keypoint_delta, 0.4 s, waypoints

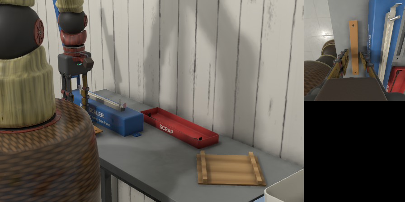R -230 521 1420, 0 100 0, 76 0 65, 41. Camera 576, 0 33 94, 100 0 0

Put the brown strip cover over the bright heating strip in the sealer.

R501524501
